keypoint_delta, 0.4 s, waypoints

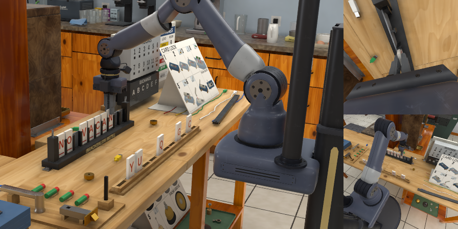R -197 499 1741, 0 100 0, 93 0 -38, 7. Base. Camera 1389, 1 28 96, 100 -5 0

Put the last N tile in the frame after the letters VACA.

R501506500503500498493500502 B500500500
